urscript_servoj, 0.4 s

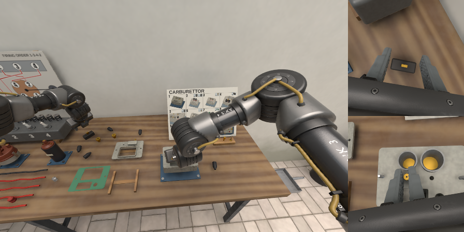R joints 100 -5 -113 114 -67 -36 3, 491 48 962, 54 23 -81, 40 -92 0, 10. L joints 94 50 -115 70 -65 -25 -8, 625 613 945, 28 51 -81, 88 -47 0, 50. Torso joints 768. Base. Camera 135 10 1475, 77 9 -63, 12 -99 0
servoj([1.7462, -0.0814, -1.9662, 1.9819, -1.1632, -0.6285, 0.0594]) # right
rq_move(231) # right
servoj([1.6481, 0.8717, -2.0089, 1.2159, -1.1426, -0.4448, -0.1430]) # left
rq_move(140) # left
set_torso([0.768])
set_base([0.000, 0.000, 0.0000])

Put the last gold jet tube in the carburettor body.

servoj([1.7581, -0.0767, -1.9579, 1.9913, -1.1683, -0.6190, 0.0646]) # right
rq_move(197) # right
servoj([1.6485, 0.8724, -2.0088, 1.2176, -1.1433, -0.4456, -0.1420]) # left
set_base([0.000, 0.000, -0.0002])
